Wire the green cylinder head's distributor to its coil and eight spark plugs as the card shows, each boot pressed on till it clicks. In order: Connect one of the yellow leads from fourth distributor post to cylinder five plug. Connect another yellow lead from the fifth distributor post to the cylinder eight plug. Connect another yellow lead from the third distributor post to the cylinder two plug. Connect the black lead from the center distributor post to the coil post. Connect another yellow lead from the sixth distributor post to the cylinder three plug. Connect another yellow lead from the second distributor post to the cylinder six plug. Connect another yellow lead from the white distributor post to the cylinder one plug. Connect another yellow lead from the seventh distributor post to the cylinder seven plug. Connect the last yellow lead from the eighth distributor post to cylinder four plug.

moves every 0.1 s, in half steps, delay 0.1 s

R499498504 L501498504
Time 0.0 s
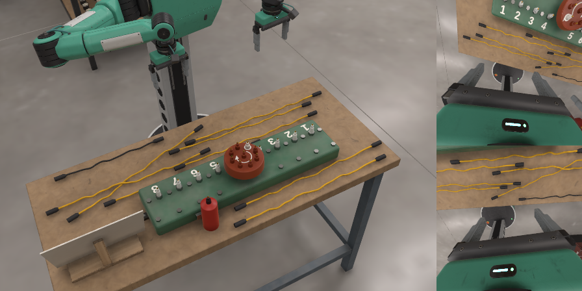C546 R445751569500600501416500445110e352707564 L533732594500600500416500445110e581692672

B503499499
B511498496
R502498501 B522496492
R503502495 L501502494 B533493488
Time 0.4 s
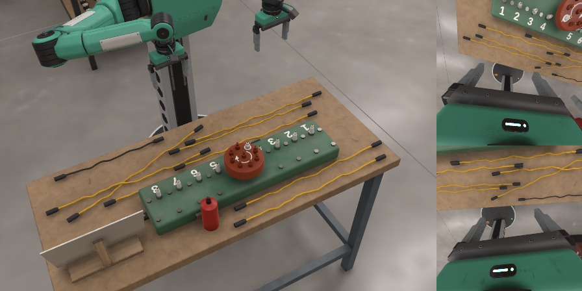C546 R444750568500600500416500446110e352707562 L534731591501600499416500446110e582692669

B541491485
B547490483
B550490481
B551489481
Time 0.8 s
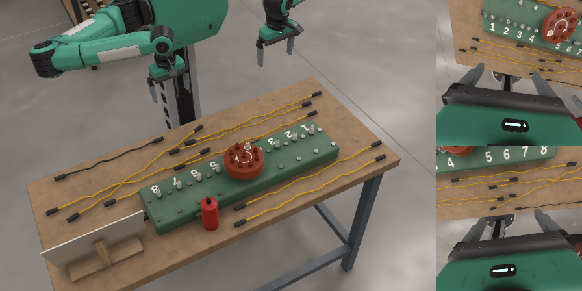C546 R445751549500600501413500450110e353708551 L535732569500600500414500450110e586692648

B549489482
B544490484
B537492486
B528495489
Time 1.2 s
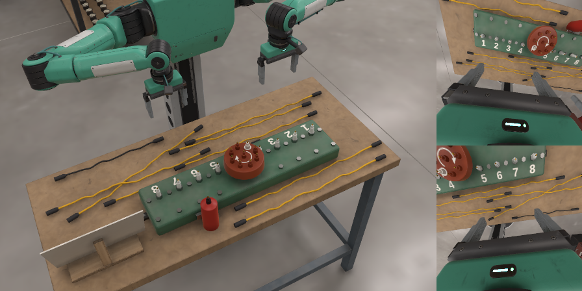C546 R444751530500600501411500454110e352707536 L535732545500600500411500454110e590692621

B517497494
hold
hold
hold
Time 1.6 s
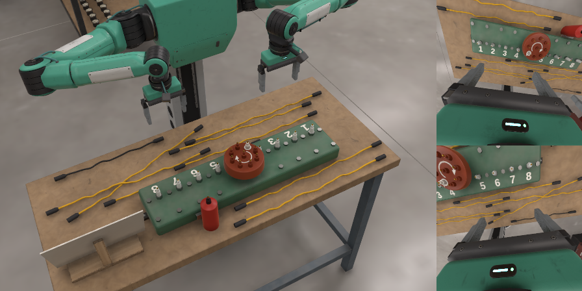C546 R444751524500600501410500456110e351707530 L535732538500600500410500456110e592692610

hold
hold
hold
hold
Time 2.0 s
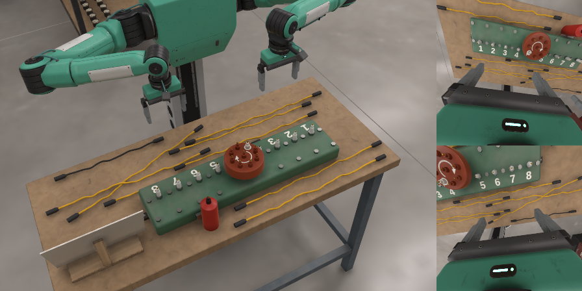C546 R444751524500600501410500456110e352707530 L535732538500600500410500456110e592692610

hold
R507498505505506495460 L501500504499496508460
R520500503514514486460 L502504500498488518460
R534500501524526475460 L505508497496480532460
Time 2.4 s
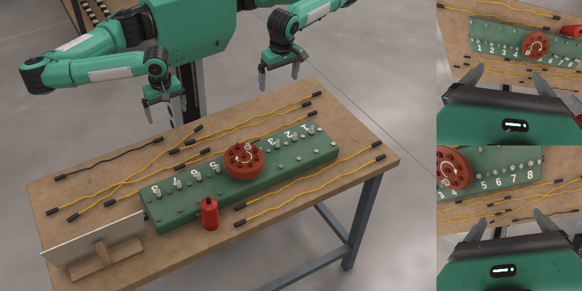C546 R445751525503600503409504458096e351708530 L535732538497600499411497454100e592693610

R547500498533534466460 L507508493494472544460
R555498497540540461460 L507506491493466553460
R559494496542544457479 L510504489492462557476
R560492492542546457500 L512502487494460558500
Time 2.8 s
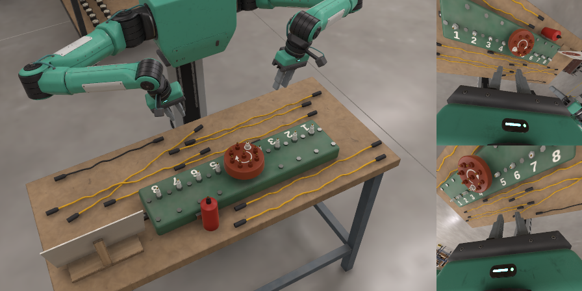C546 R455751524530592524407534488024e349713531 L536734536466593491429468437025e600702617

R558490490542546459500e484526510 L512500486496460556500e535560551
R556488486546548462500 L516498484496458556500e531558553
R557486482547548464500 L521496481496456558500e530560559
R556484477547548466500 L527496480498452556500
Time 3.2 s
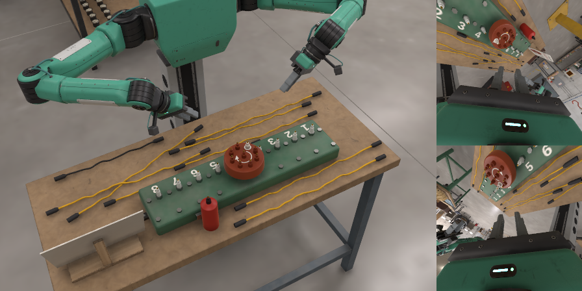C546 R467749521563570534423555532025e345719533 L539734532436572473469444423025e608715628

R554484473545548468500 L531494480500452557500
R552486471547550470500 L535496479502452557500
R551486467548550472500 L539494477505450555500
R550488462550548477500 L546496476505448553500
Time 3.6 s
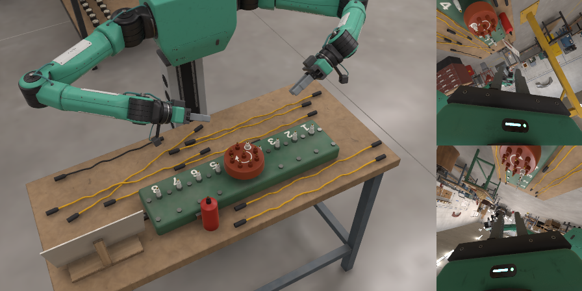C546 R478746514587542526454550574025e343724534 L546734527426544449521443421025e612727641

R548488458550550477500 L552498477507446553500
R545490454549550479500 L558500478509446552500
R541494453549550483500 L562502478509448550500
R539498451549550484500 L566506479511446550500
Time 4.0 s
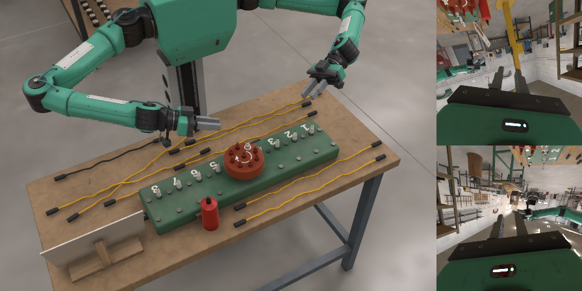C546 R488745504597522504491522597025e346728533 L557733522438521424567464435025e614732652

R537500451548550486500 L569512479514444548500
R530504458540542489500 L560510486511452538500
R521504463533536494500 L552508491510460532500
R517506468529532496500 L547508494508466527500e493396491
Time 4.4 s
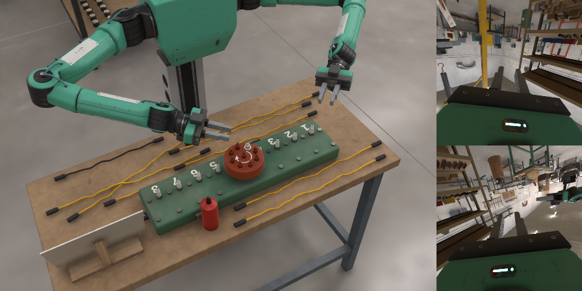C546 R496746495596517478524489597025e352719528 L570736518464512408593495463025e616723657

R517508464531536496500e555436481 L557514494512460528500e487400480
R522518457541546498500e572430478 L575526494519448535500e479400473
R523520451544552500500 L587532498523440538500e476408468
R521528452544554504500 L591540502523438538500e477434464
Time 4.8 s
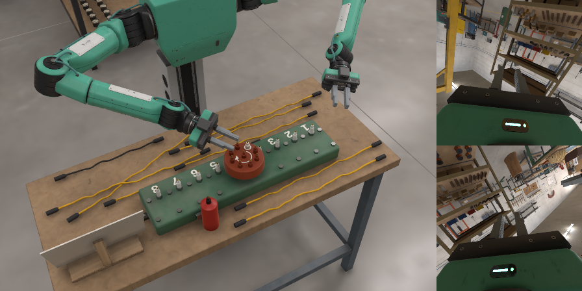C546 R500749486587524456550465579025e363704524 L583740516491517402598521494025e614702655

R516530456541556508500e599438485 L586544508525438536500e481458463
R516532460541558510500e595464485 L581546513528436534500e487476464
R513534465541558512500e595478485 L574548518530438530500e489492462
R512536471539558513500e602480490 L568550519530438528500e494508459
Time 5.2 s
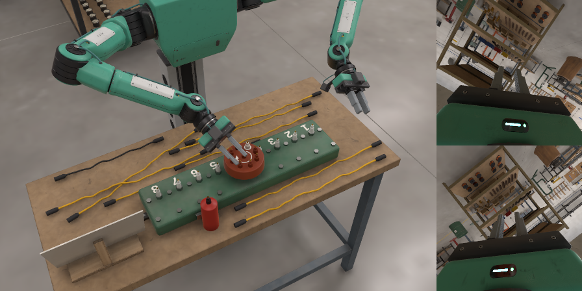C546 R503756476562545436577450540025e382692521 L601749517527536411581542541025e610692649

R509536477536560517500e602494490 L561550523530438528500e494522453
R506536485536562519500e606504492 L557550528533438527500e497536451
R505536491535564521500e613504497 L550546531535438525500e492532444
R505530495531564520500e619506504 L546544535535438525500e481514433
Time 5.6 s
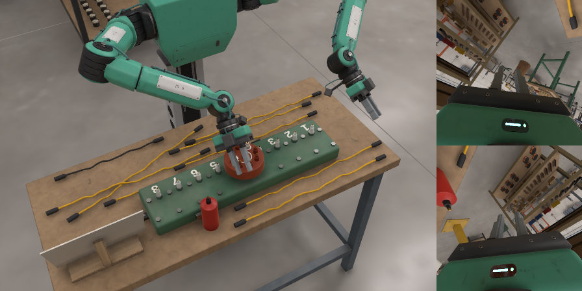C546 R505764471525568431590457490025e402690519 L615759522551561440545541580025e609696642

R502526500531564520500 L539538536533438523500
R499524504531566520500 L534532535533438521500
R499520506530566520500 L526526534532440519500
R501518510530566518500 L520522531530440518500
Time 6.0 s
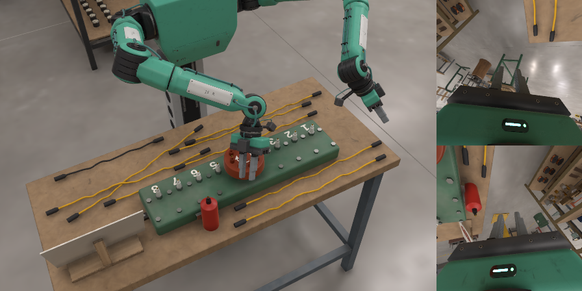C546 R506769470483582446578478442025e425693520 L624767529557580483499522598025e605697629

R500524512526560514500 L514530528526448516500
R500540512521550511500e588566522 L509544521520458513500e471534435
R499566508513536508500e570572518 L506570517515472508500e475548446
R497592504506518503500e547576513 L501592508508486503500e485558460
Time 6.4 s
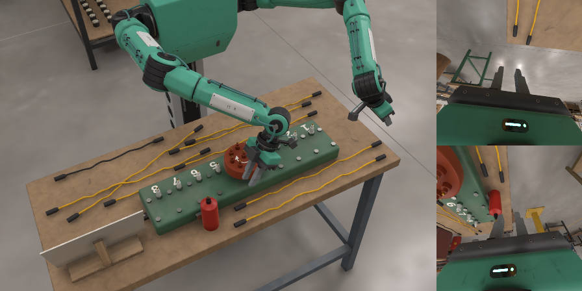C546 R507777472457587474550498413025e445704524 L628776534547587516464503593025e599702616

R494612501502506500500e533582509 L497612504e489566464
R496618499e529584508 L498614502e486566468
R496612501500500500500e532582515 L496610501
R496600501 L498598502
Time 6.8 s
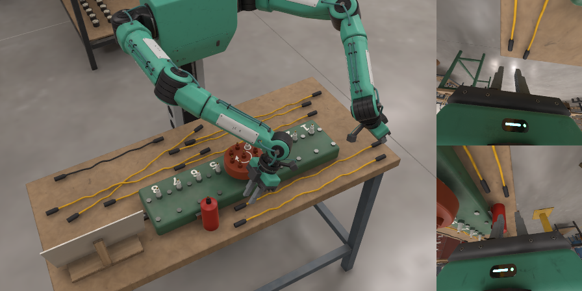C546 R507800472455587478545500411025e451719526 L628800534546587520460500592025e597714610

R498572502 L498574502
R496548501 L496546501
R496522501 L496520501
hold
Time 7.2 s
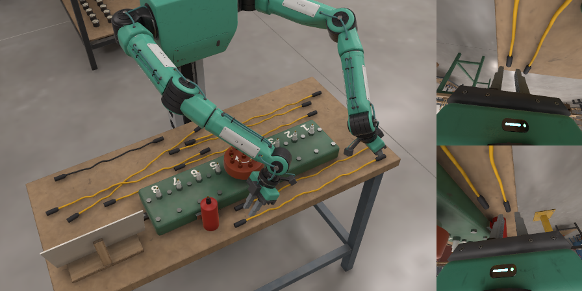C546 R507814472455586478545501411025e455731528 L628814534546587520460500592025e595724607

hold
hold
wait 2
R494496503 L496494501
hold
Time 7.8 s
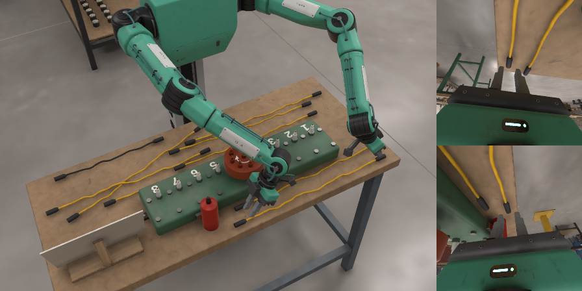C546 R507815472455587478545500411025e455732528 L628815534546587520460500592025e595725607

R494496503
hold
hold
R492508503 L501506504500496500500
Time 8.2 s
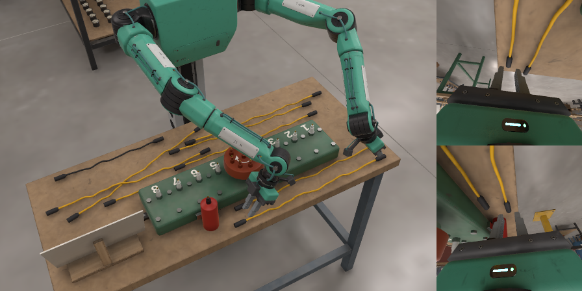C546 R506815473455587478545500411025e455731528 L628815534546587520460500592025e595725607

R486520502498502500500 L505518505500492500500
R480532499 L511532506500492500500
R476538495 L513538506500494500500
R476538495 L515538510500496500500
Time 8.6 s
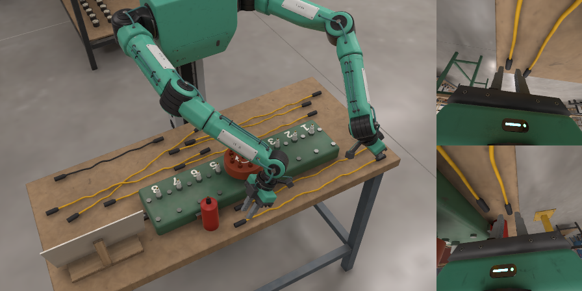C546 R504818473455586477544500410025e454733527 L630818535545587522456500590025e594728606

R478534495 L515530510
R484524496 L511522508
R488518498 L505518507
R494512501 L499512504
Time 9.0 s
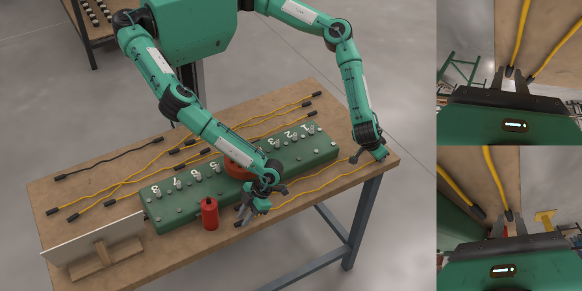C546 R501826471455586478544500410025e452738527 L633826536544587523455500589025e593734605

R494508501 L500506502
R496504501
hold
hold
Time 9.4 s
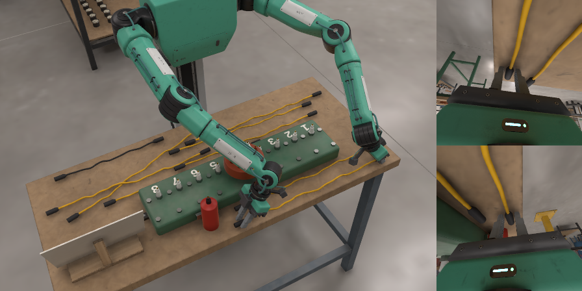C546 R500828471455586477544499410025e453740528 L634827537545587522455500589025e592735605

R498500502500502500475 L498506502500500500475
hold
R498500502500500498500
hold
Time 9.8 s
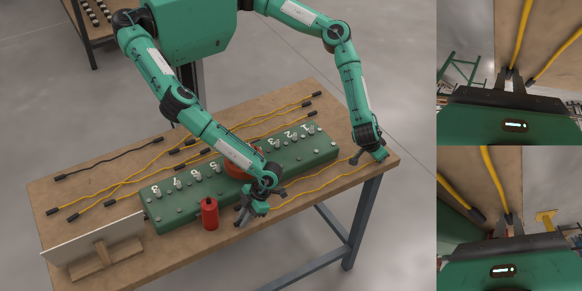C546 R500828471455586478543500410016e453740528 L634827536545587522455501589016e592735605

R500494500 L497500504
R500486502498502498500 L495492503499498504500e495492495
R501468504499504494500e491474489 L494472503495496505500e503480506
R501448506500506488500e476454481 L492446503491494507500e516468518
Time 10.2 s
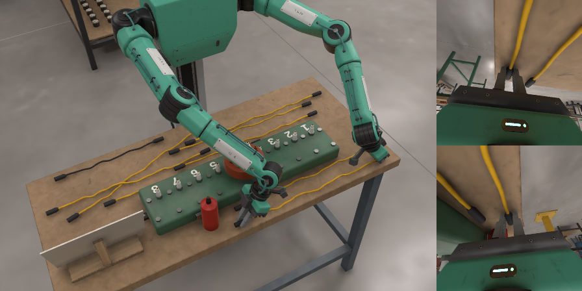C546 R501827471456587478543499410016e452739527 L634827536544587522454500589016e593734605

R498428512499508480500e454438469 L487424504484492510500e530456530
R491412519498512473500e429428462 L483410506478488513500
R485400524498516467500 L479400507473484517500
R480388530499520462500e389418469 L477392509469480522500
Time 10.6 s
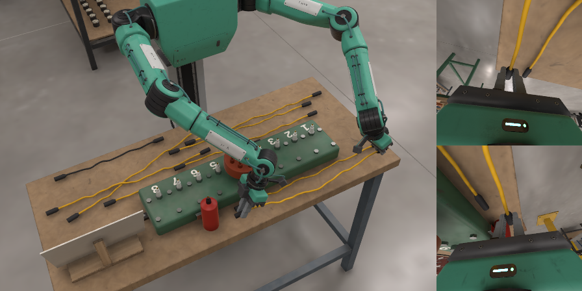C546 R501814473466591479537492408016e441725521 L632814537537592515449506586016e600724613

R477388535500522458500e382422478 L474392511466478526500
R476390541498522453500e377434485 L474396513464478525500
R475404549498522453500e376454493 L470408514462478525500
R472420555499524451500e375468501 L465424517460476527500
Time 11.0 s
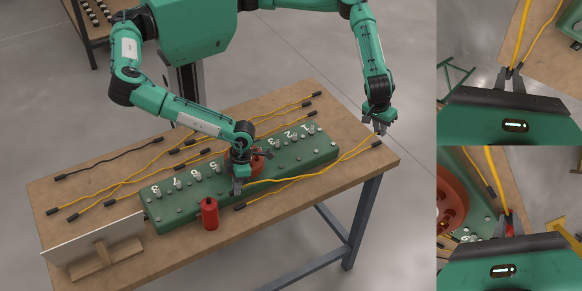C546 R497792479491598480520482404016e415708515 L627791538520598496435516574016e609713631

R471432561499524449500e378482507 L463434517460476529500
R471438565499524449500e381492514 L461440517460476527500
R470444569499524451500e388500519 L459446519460476527500
R470446573497524451500 L455448518460476529500
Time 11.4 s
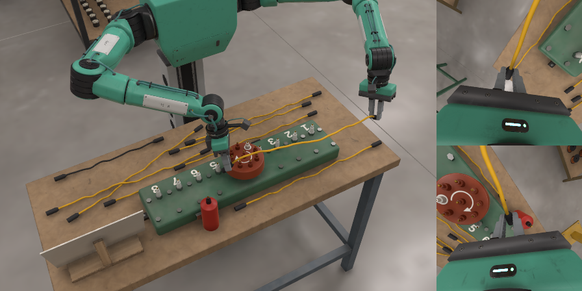C546 R491777492521595477495478403016e389702517 L620777542505595470420522556016e614712651

R472454569496522453500 L448454513462476527500
R476466559500520460500 L437466503467480522500
R482480542500516468500 L421478487473484517500
R491494525499512476500 L401492468480488513500e500496488
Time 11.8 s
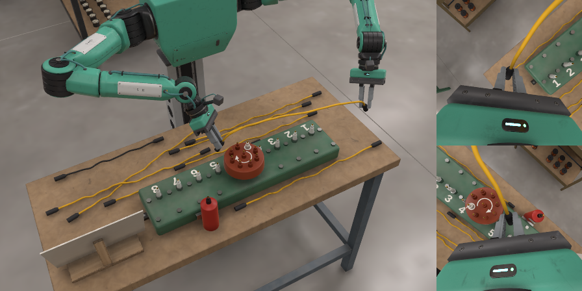C546 R486767506547583469472481406016e368705522 L610767544495583445408518536016e616714667

R496504514498508482500 L389498456484492510500
R495510509498506484500 L381502453487494508500
R495510509500506486500 L379502453489492507500
R494508511500508486500 L379502455489492507500
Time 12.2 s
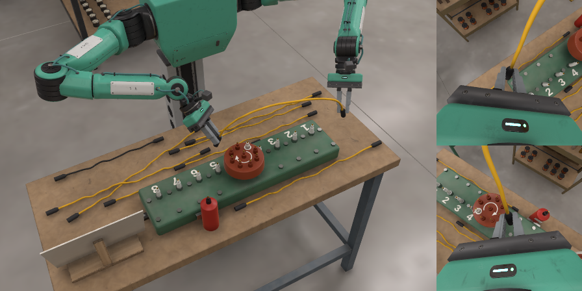C546 R485767509556575465463485408016e361710524 L588766536493575435405514527016e616714661

R497508510498508486500e490518503 L379500453487492508500e485504415
R497508510498506486500 L381502453487492508500
R497508510498506486500 L381500453487494506500
R496508512500506486500 L379502453487494508500
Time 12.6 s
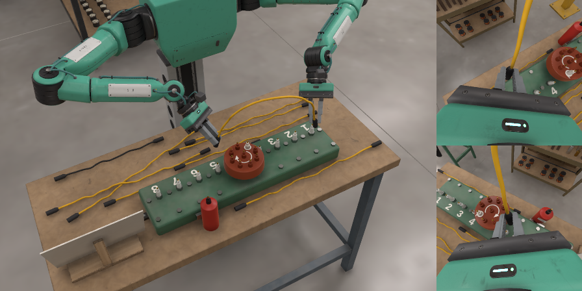C546 R484769511562568461457489411016e358714525 L562767526492569428403511521016e613715645

R497508510500508486500 L379502453487492508500e462532398
R497508510498508486500 L381502453487492508500e456532397
R496510512498506486500e495518503 L379500453487492506500e447536398
R496506512498506486500e498504500 L381500455487494506500e439540399
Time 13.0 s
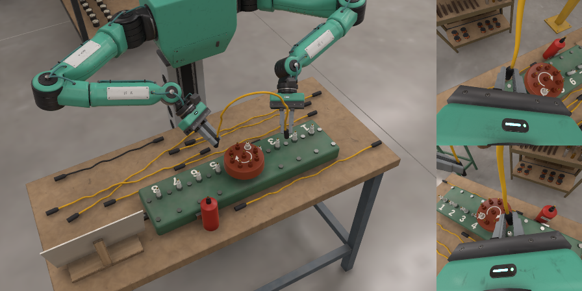C546 R484772513566562457451493413016e356721526 L537768516492562422401507515016e606721624

R496512512500506488500e491536505 L390504461487494506500e438542411
R497520508500506488500e491550507 L412508468489494507500e445538430
R497534506499504490500 L439512477491496507500
R501542504497504492500 L467518489493496505500
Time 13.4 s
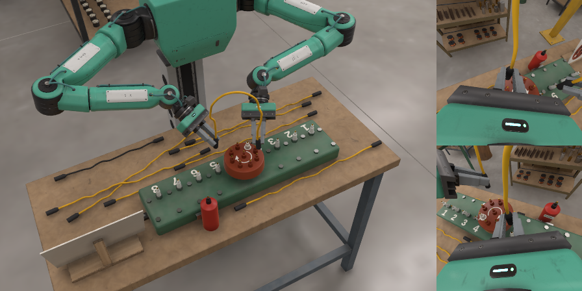C546 R483775514570555454446498416016e354727527 L515769507493555417401503510016e594729605

R501552504 L490524499494496503500
R504554503499502496500 L500524502495498503500
R502546502501502496500 L501520504496500501500
R500532502 L501512504498500502500
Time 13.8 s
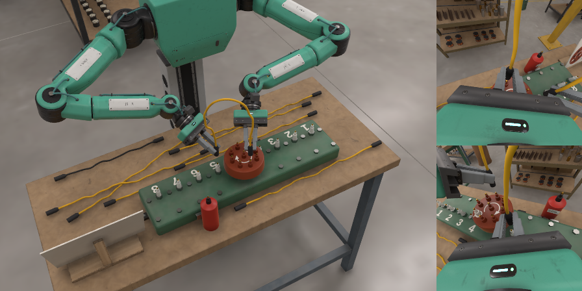C546 R483785514571551452445499417016e354735528 L510774505494552415400500507016e590736603

R499518504 L499508504498498502500
hold
hold
hold
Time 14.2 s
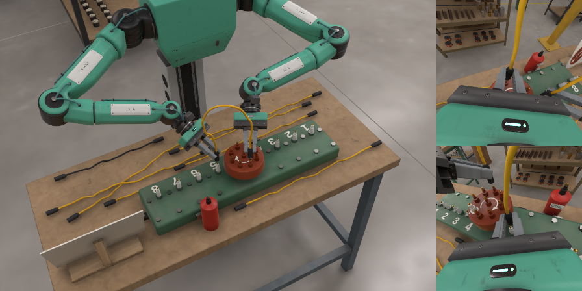C546 R483790515572550452444501417016e354739529 L510776505494550414400499507016e590739603

R500498502
L502498502
L503498505
L503498505
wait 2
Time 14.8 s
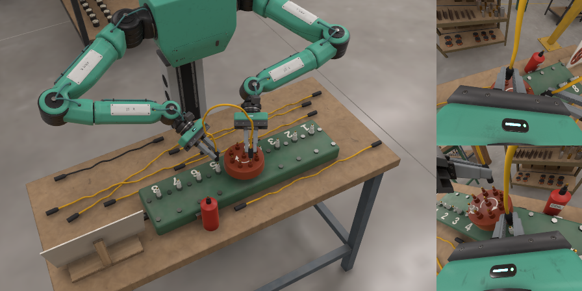C546 R483790514572550452444501417016e354739529 L511776505494550414400499507016e590739603

R501506504498500500500 L500502502
R503512506e508508497 L500506502500500498500
R503518508e508510497 L498510502
R503522508e508512497 L498512502
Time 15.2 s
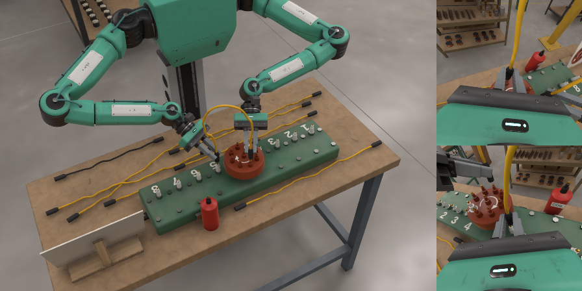C546 R483792515572550451444500417016e354740529 L511777505494550414400500507016e590739603

R501526506e506516499 L500518502500502500500
R501524504498500500500e506514499 L502522502
R501524504e506516501 L502524502
R501524504 L499524504
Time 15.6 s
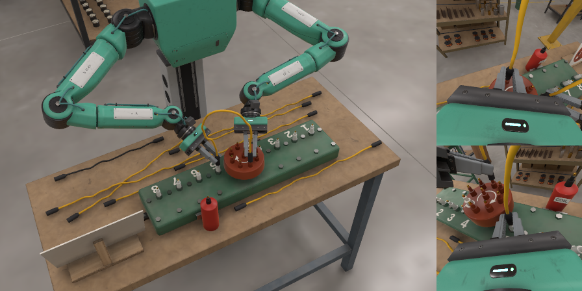C546 R483797516572549451444500417016e355743529 L510781504494550414400500508016e590742603

R500530502 L500530502
R502534500 L500534500e496516499
R502536500 L500536500e494512497
R502530500 L500532500
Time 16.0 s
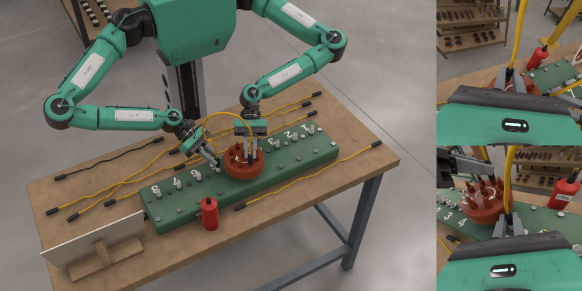C546 R483800516573547450444499417016e356746530 L510784505494548412400501507016e589744604

R502524500 L500524500
R502514500 L500516500
R502504500 L500506500
R502498502 L500498500
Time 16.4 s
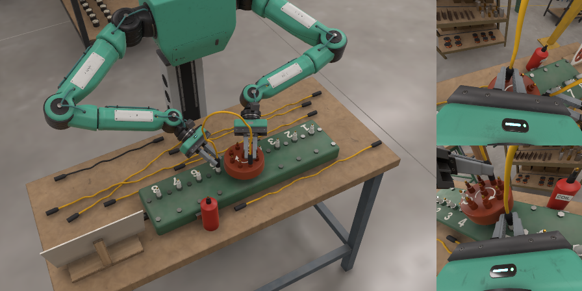C546 R483800516573547450444499417016e355746530 L510784505494549413400500507016e589745604

R502496502
L500496502
hold
hold
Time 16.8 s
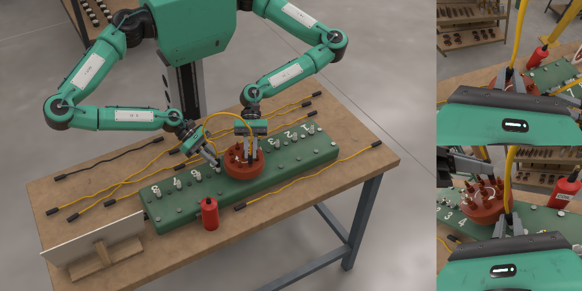C546 R483800516572549451444500417016e355745529 L510784505494551414400500508016e590743604

hold
hold
hold
hold
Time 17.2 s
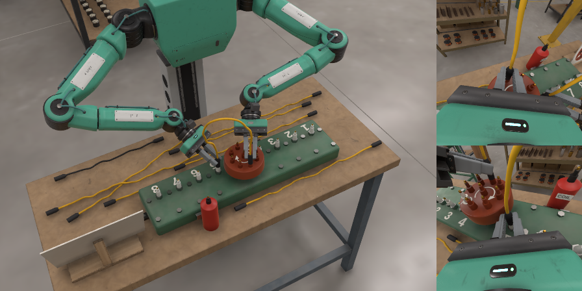C546 R483800516572550451444500417016e356745529 L510784505494551414400500507016e590743604

R499498504
hold
hold
hold
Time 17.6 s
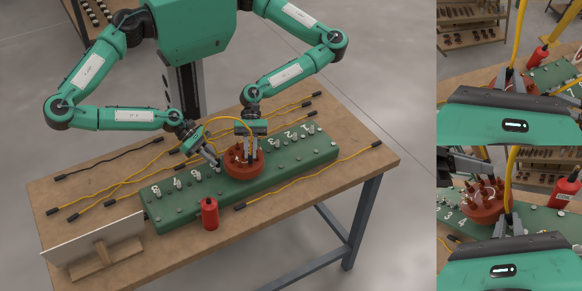C546 R483800516572549451444500417016e355745529 L510784505494551414400500507016e590743604

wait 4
R500498502500500500510 L500496502498500500510
R500498502500500500509 L500496502498500500509
hold
hold
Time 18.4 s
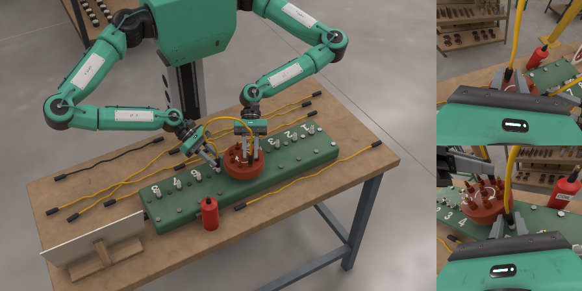C546 R483799516572549451444500417025e355745529 L510783505494550414400500507025e589743604

hold
R497496506 L503498508
R490492511 L502496516
R481488518500498502500 L503492537502502498500
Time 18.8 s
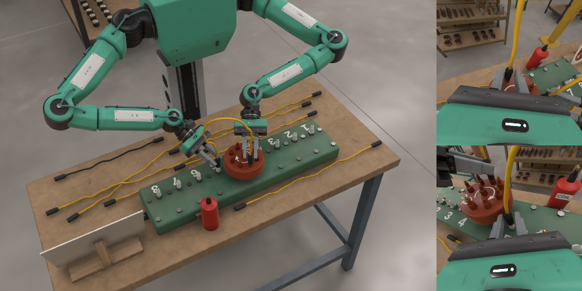C546 R483799516572549451444500417025e355745530 L510783505494550414400500508025e590743604

R472486524499496504500 L504488561507504495500
R470482526501494508500 L508484590516508490500e531458526
R472480524500490512500 L509484612524512485500e538438531
R475478521500488514500 L514484621529516482500e538428535
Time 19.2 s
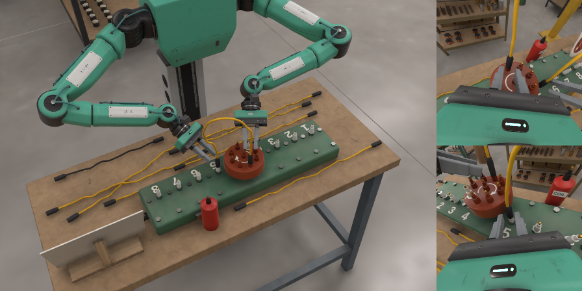C546 R478797520571552453446498416025e350742532 L511781516493555417401504511025e594739608

R475480519502488516500 L519484624531518480500
R474476513502486518500 L536486616533520478500
R473474504501484520500 L560490603533520478500
R470470498501484522500 L587494587535518479500
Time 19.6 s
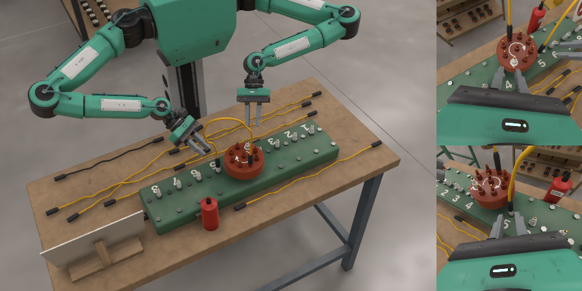C546 R472793523569560460455493411025e346733533 L515778541492572431404514525025e602725617

R469468494501482522500 L605496575535518481500e543438599
R465468491501482522500 L616496568535518481500e538444604
R465468489501482522500 L618494567533518478500e529458599
R465468489501482524500e488450513 L618494567533518478500e522470592
